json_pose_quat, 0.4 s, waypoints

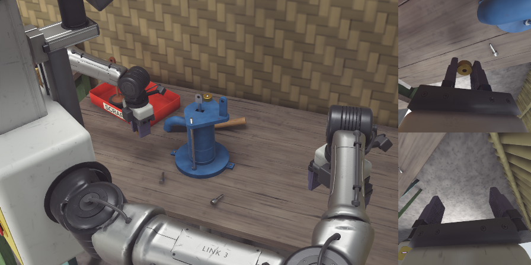R 461 -400 357, 0 0 -100, 0 -100 0, 94. L 421 298 135, 0 0 -100, 0 -100 0, 29. Base. Camera -169 -809 1083, 47 63 -62, 79 -62 -4
{"right": {"position": [0.461, -0.400, 0.357], "rotation": [0.001, 1.000, 0.000, 0.000], "gripper": 0.094}, "left": {"position": [0.421, 0.298, 0.135], "rotation": [0.002, -1.000, 0.001, -0.002], "gripper": 0.029}, "base": [0.000, 0.000, 0.000]}

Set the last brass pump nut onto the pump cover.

{"right": {"position": [0.461, -0.401, 0.357]}, "left": {"position": [0.462, 0.232, 0.212], "rotation": [0.003, -0.928, -0.372, -0.001], "gripper": 0.019}}
